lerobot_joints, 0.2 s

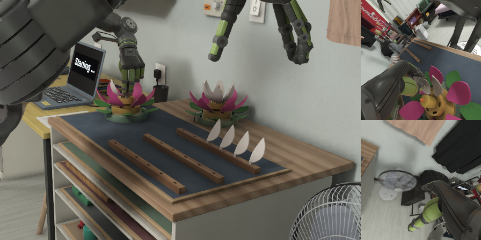R joints 79 79 -43 114 -98 93 -149, 421 -380 386, 0 -1 -100, 100 0 0, 96, tips 15 -12 123, 21 106 124, 4 106 125, -13 107 122, -28 104 102. L joints 47 92 -72 75 140 -81 -116, 297 520 114, 2 -9 -100, -11 99 -9, 0, tips 15 -44 123, 25 -53 125, 6 -54 126, -11 -43 56, -22 -42 51. Torso joints 455. Base. Camera 199 -1031 493, 17 94 -29, 99 -17 4
{"right_j1.pos": 79.0, "right_j2.pos": 78.8, "right_j3.pos": -42.5, "right_j4.pos": 113.9, "right_j5.pos": -98.0, "right_j6.pos": 93.4, "right_j7.pos": -149.0, "right_grip.pos": 100, "right_thumb_x.pos": 15.0, "right_thumb_y.pos": -12.0, "right_thumb_z.pos": 123.1, "right_index_x.pos": 21.1, "right_index_y.pos": 105.7, "right_index_z.pos": 124.2, "right_middle_x.pos": 4.0, "right_middle_y.pos": 106.3, "right_middle_z.pos": 125.3, "right_ring_x.pos": -12.5, "right_ring_y.pos": 106.7, "right_ring_z.pos": 121.6, "right_little_x.pos": -28.2, "right_little_y.pos": 104.4, "right_little_z.pos": 102.2, "left_j1.pos": 46.7, "left_j2.pos": 92.2, "left_j3.pos": -71.8, "left_j4.pos": 74.6, "left_j5.pos": 140.5, "left_j6.pos": -80.7, "left_j7.pos": -115.5, "left_grip.pos": 0, "left_thumb_x.pos": 14.6, "left_thumb_y.pos": -43.6, "left_thumb_z.pos": 122.7, "left_index_x.pos": 24.6, "left_index_y.pos": -52.8, "left_index_z.pos": 125.0, "left_middle_x.pos": 5.9, "left_middle_y.pos": -53.6, "left_middle_z.pos": 125.8, "left_ring_x.pos": -10.5, "left_ring_y.pos": -43.4, "left_ring_z.pos": 56.0, "left_little_x.pos": -22.2, "left_little_y.pos": -42.2, "left_little_z.pos": 50.9, "t1.pos": 455.1, "forward.pos": 0.0, "left.pos": 0.0, "turn_left.pos": 0.0}

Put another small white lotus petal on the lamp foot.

{"right_j1.pos": 79.1, "right_j2.pos": 78.6, "right_j3.pos": -42.5, "right_j4.pos": 113.9, "right_j5.pos": -98.1, "right_j6.pos": 93.6, "right_j7.pos": -148.9, "right_grip.pos": 100, "right_thumb_x.pos": 14.9, "right_thumb_y.pos": -12.0, "right_thumb_z.pos": 123.1, "right_index_x.pos": 21.1, "right_index_y.pos": 105.6, "right_index_z.pos": 124.3, "right_middle_x.pos": 3.9, "right_middle_y.pos": 106.3, "right_middle_z.pos": 125.3, "right_ring_x.pos": -12.6, "right_ring_y.pos": 106.7, "right_ring_z.pos": 121.6, "right_little_x.pos": -28.2, "right_little_y.pos": 104.3, "right_little_z.pos": 102.2, "left_j1.pos": 46.2, "left_j2.pos": 91.5, "left_j3.pos": -72.4, "left_j4.pos": 74.0, "left_j5.pos": 140.8, "left_j6.pos": -80.2, "left_j7.pos": -116.2, "left_grip.pos": 0, "left_thumb_x.pos": 20.4, "left_thumb_y.pos": -77.3, "left_thumb_z.pos": 102.8, "left_index_x.pos": 19.2, "left_index_y.pos": -33.8, "left_index_z.pos": 115.2, "left_middle_x.pos": 4.4, "left_middle_y.pos": -31.4, "left_middle_z.pos": 111.3, "left_ring_x.pos": -10.7, "left_ring_y.pos": -43.6, "left_ring_z.pos": 55.9, "left_little_x.pos": -21.8, "left_little_y.pos": -42.2, "left_little_z.pos": 50.7, "t1.pos": 454.9, "forward.pos": 0.0, "left.pos": -0.2, "turn_left.pos": 0.0}
